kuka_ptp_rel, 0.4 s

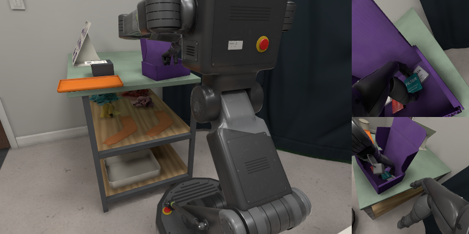R joints 94 52 -88 85 107 -57 -8, 555 -212 974, -14 16 -98, 76 65 0, 96, tips 15 -12 123, 24 104 125, 6 107 125, -10 40 66, -21 39 59. L joints 84 10 -96 84 44 -83 95, 554 -9 849, 0 0 -100, -96 -26 0, 47, tips 15 -15 125, 24 -77 126, 6 -77 125, -10 -43 56, -22 -42 51. Torso joints 269. Base. Camera -611 444 1148, 83 -35 -44, -38 -93 2

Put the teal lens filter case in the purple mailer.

R: PTP_REL {A1 -0.02, A2 -0.11, A3 0.02, A4 -0.20, A5 0.05, A6 -0.05, A7 -0.10}
L: PTP_REL {A1 -0.08, A2 0.09, A3 -0.01, A4 -0.04, A5 -0.05, A6 0.11, A7 -0.07}
L: GRIP(52.1)
L: SET_thumb({thumb_x -0.8, thumb_y 16.8, thumb_z 2.3})
L: SET_index({index_x 0.5, index_y -9.5, index_z 0.5})
L: SET_middle({middle_x -0.1, middle_y -9.4, middle_z 1.8})
